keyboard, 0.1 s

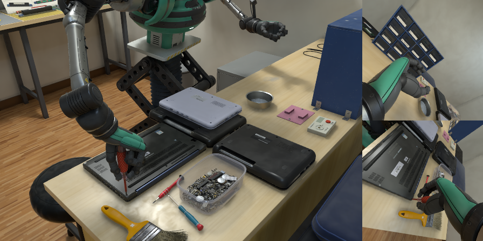R -143 496 592, -9 98 -20, 78 19 60, 10, tips 16 32 124, 24 58 125, 6 56 124, -10 44 56, -22 42 51. L 365 377 1314, -20 2 -98, -98 3 20, 42, tips 15 -18 124, 23 -75 126, 6 -75 125, -10 -40 66, -21 -39 60. Base. Camera 584, -1 51 86, 100 2 0

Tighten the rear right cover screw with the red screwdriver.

R> e6 x9
